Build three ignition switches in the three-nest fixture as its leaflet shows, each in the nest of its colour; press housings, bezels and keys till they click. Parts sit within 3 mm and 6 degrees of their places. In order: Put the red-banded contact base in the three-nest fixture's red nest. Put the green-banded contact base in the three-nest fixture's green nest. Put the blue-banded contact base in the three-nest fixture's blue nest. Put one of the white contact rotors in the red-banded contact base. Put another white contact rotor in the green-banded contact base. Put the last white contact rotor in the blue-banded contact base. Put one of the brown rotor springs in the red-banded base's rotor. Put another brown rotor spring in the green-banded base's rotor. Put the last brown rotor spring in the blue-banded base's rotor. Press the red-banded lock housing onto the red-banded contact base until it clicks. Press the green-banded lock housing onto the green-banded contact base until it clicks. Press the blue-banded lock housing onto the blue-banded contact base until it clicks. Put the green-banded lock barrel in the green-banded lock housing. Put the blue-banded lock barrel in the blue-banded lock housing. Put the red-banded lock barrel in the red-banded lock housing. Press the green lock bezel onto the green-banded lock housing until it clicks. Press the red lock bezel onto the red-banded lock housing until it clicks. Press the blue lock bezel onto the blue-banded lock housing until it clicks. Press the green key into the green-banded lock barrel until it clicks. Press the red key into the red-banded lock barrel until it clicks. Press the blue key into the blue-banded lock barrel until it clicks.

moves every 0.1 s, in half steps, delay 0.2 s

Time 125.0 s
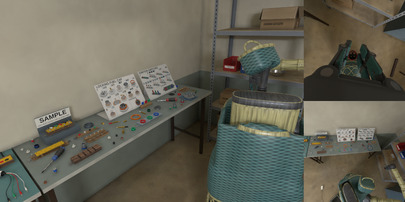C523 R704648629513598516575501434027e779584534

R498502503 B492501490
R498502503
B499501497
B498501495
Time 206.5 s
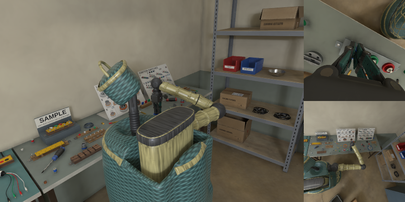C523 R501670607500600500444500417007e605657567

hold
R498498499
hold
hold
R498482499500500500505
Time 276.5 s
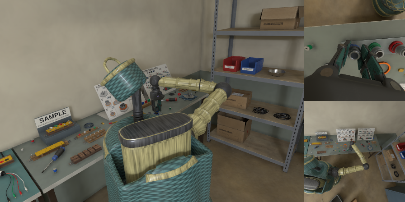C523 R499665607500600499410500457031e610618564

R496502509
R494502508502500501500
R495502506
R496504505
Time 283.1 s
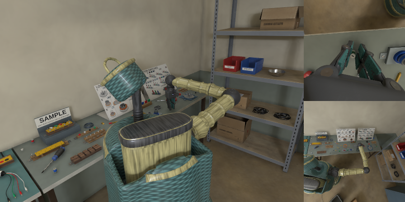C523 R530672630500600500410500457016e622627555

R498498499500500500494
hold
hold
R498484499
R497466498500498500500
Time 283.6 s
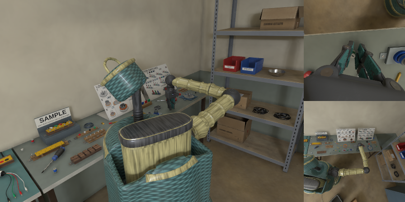C523 R530672630500600500410500457015e622627555

R492444491500492500500
R482430484500486500500
R464430468500482500500
R447438454498478499500
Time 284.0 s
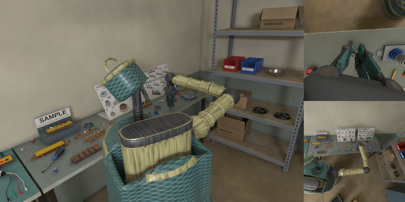C523 R529663629500600500412500453015e621624555

R434454441498474499500
R429472438500472500500
R426486435500472500500e476482519
R425496433497472500500e473486523
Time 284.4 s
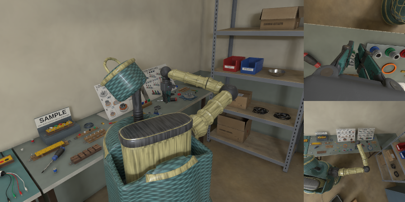C523 R517651618501600500421501438015e616617558

R424502431497474500500
R426504435499476502500
R435506443499482502500
R447510454499488502500
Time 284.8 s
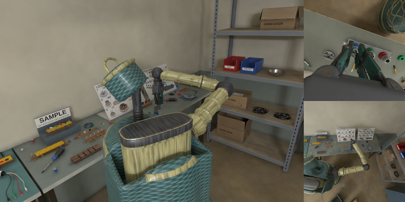C523 R500650603501600500436501423015e609613563

R462514467499492502500
R477514478499494502500
R487514488
R494512495
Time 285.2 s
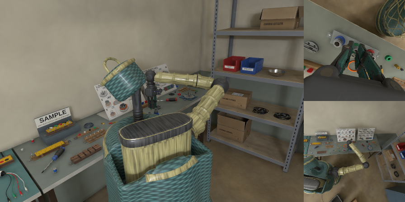C523 R490653594501600500443501418015e605610566

hold
R498502499
hold
hold
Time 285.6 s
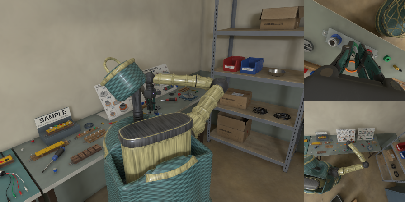C523 R489655593500600500443500418015e605610566

hold
R497502500
R496506502
R495508504
R496508502
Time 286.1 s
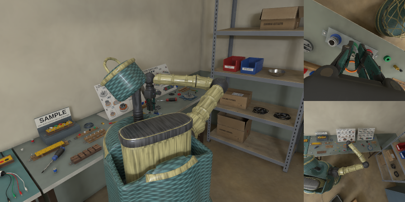C523 R489656593500600500443500418015e604610567

R497510500
R500510500
R501508498
R501508498
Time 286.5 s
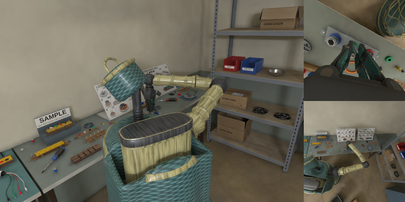C523 R488658594500600500443500418015e604611567

R498510499
R498510499
R500512500
R500510500
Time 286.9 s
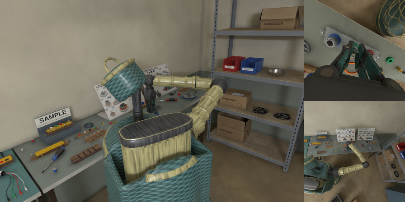C523 R488660594500600500443500418015e604612567

R498508499e500510503
R498506499
hold
hold
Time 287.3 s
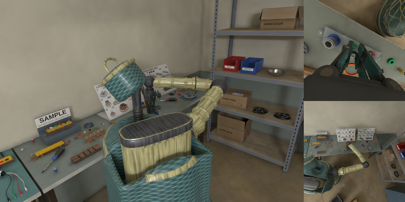C523 R488662594500600500443500418015e605613568

R498500499
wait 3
R498500499500500500513
hold
hold
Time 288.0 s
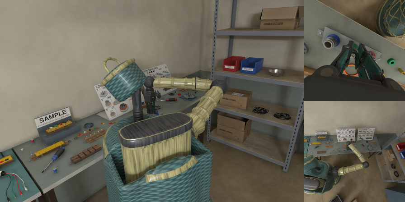C523 R488662594500600500443500418015e605613568

R500500500
hold
hold
hold
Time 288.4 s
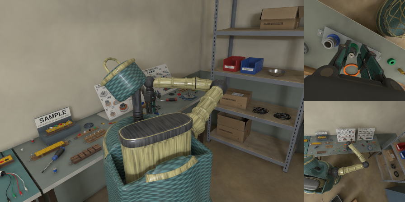C523 R488662594500600500443500418028e605613568

hold
R498498499
R498498496
R498496496
R498494499
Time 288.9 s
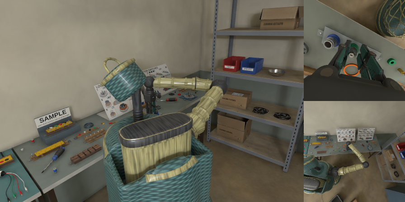C523 R488662594500600500443500418028e605613568

R500494500
R500494500
R498492499
hold
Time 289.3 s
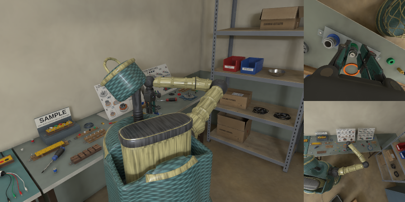C523 R488661593500600500443500418028e604613567

hold
hold
R500490500
R498478499
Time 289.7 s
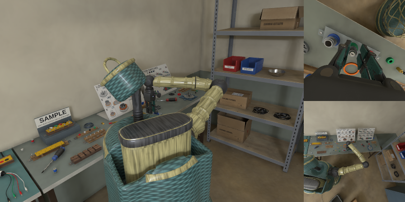C523 R488660593500600500443500418028e604612568

R498466499
R498460499
R498466499
R498474499
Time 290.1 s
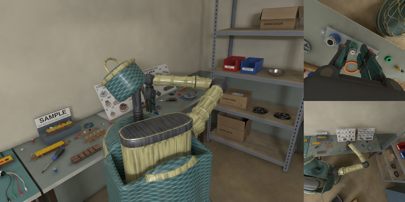C523 R488655593500600500443500418028e604610567

R500486500
hold
hold
R498500499
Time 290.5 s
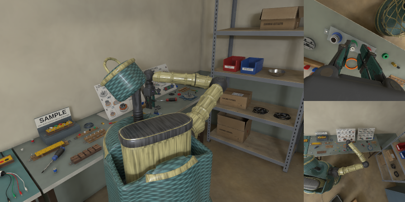C523 R488650593500600500443500418028e603609567

hold
B500500504
B500500516
B500500533
R494500501 B500500548
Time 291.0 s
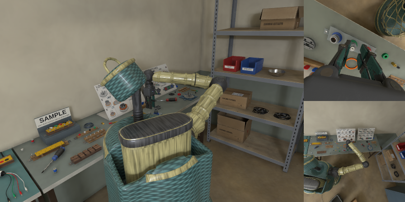C523 R486650593500600500444500417028e601609569

B500500558
R497500498 B500500563
B500500564
B500500559
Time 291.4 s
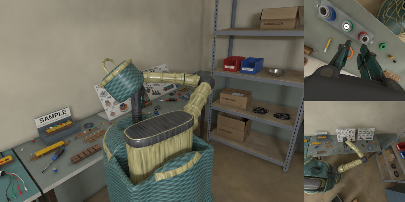C523 R465650592500600500455500410028e583608582

B500500549
B500500535
B500500518
R503498500
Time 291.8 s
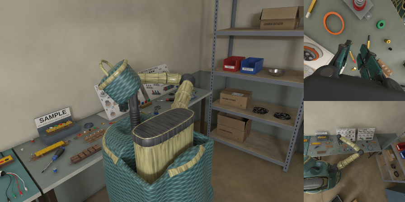C523 R434651586500600500473500404028e550608599

R504498501
hold
hold
hold
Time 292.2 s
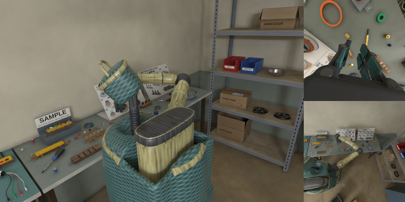C523 R432650585500600500475500403028e549608600

R496486492
R488474479
R476470455
R463474433
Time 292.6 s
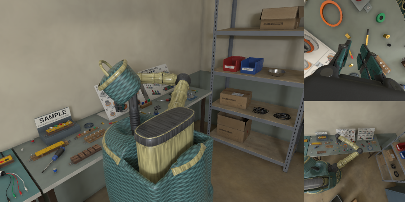C523 R431649584500600500475500403028e549608599

R454480417
R452486410e434460501
R450492409e427464501
R449498408
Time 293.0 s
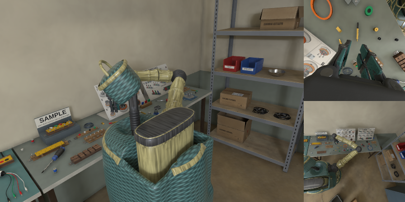C523 R424644571500600500475500403028e539600599

R449500408
R450500406
R450500406e415462487
R449500408e412466485
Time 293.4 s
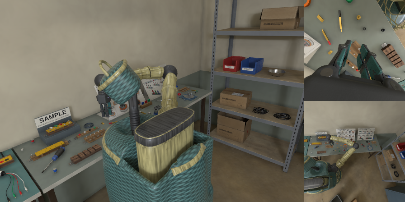C523 R413643551500600501475501403028e522590598

R449502408e411464479
R450500406e410464474
R450500406e408466470
R449500408
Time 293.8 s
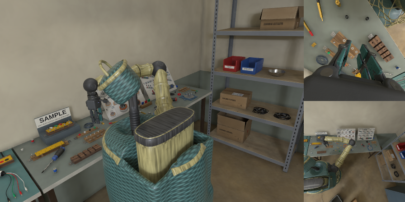C523 R402643530500600501475501403028e503581594

R449502408
R449502408
R449504408e410478454
R449506408e410482451
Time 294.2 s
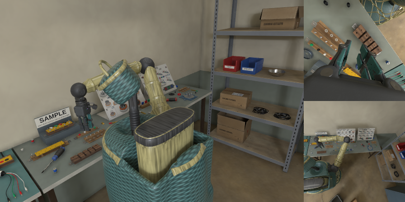C523 R390643507500600501475501403028e477571583

R449508408e410482446
R449510408e413484443
R450516409e414490442
R451522412
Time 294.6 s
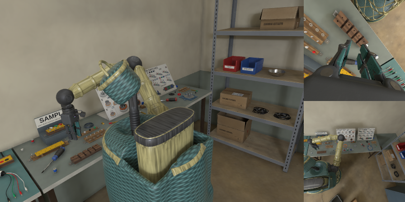C523 R379644486501600501475501403028e457567570

R452532413
R453540418
R463550436
R476554455
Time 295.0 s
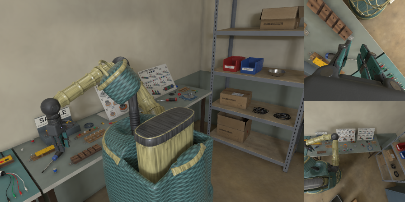C523 R368650467501600501475501403028e438566556

R485546477
R492536491
R498526499
R500516500
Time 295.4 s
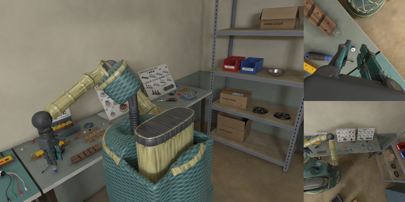C523 R364660458501600500475501403028e431568551

R500508500
hold
hold
hold
